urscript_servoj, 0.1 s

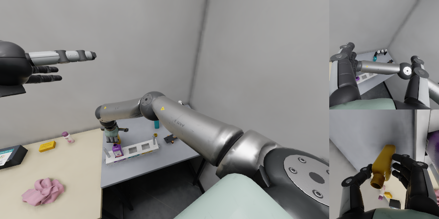R joints 86 -5 -126 44 -49 5 -5, 727 -16 936, 33 3 -94, -85 44 -29, 42, tips 0 -32 145, 23 27 146, 0 28 146, -23 26 146. L joints 94 45 -46 127 -66 -7 -126, 514 6 1493, 57 -75 -32, -68 -66 33, 126, tips 0 76 145, 23 -74 147, 0 -74 147, -23 -74 147. Torso joints 875. Base. Camera 128 -42 1610, 64 -39 -66, -52 -86 0
servoj([1.4944, -0.0858, -2.1932, 0.7715, -0.8497, 0.0952, -0.0929]) # right
rq_move(171) # right
set_thumb([0.000, -0.032, 0.145]) # right
set_index([0.023, 0.027, 0.146]) # right
set_middle([0.000, 0.028, 0.146]) # right
set_ring([-0.023, 0.026, 0.146]) # right
servoj([1.6416, 0.7895, -0.7974, 2.2224, -1.1438, -0.1291, -2.1995]) # left
rq_move(0) # left
set_thumb([0.000, 0.076, 0.145]) # left
set_index([0.023, -0.074, 0.147]) # left
set_middle([0.000, -0.074, 0.147]) # left
set_ring([-0.023, -0.074, 0.147]) # left
set_torso([0.875])
set_base([0.000, 0.000, 0.0000])

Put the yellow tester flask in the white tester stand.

servoj([1.4974, -0.0835, -2.1912, 0.7772, -0.8512, 0.0929, -0.0912]) # right
rq_move(178) # right
set_thumb([0.000, -0.026, 0.143]) # right
set_index([0.023, 0.023, 0.146]) # right
set_middle([0.000, 0.025, 0.146]) # right
set_ring([-0.023, 0.022, 0.146]) # right
set_base([0.000, 0.000, -0.0001])
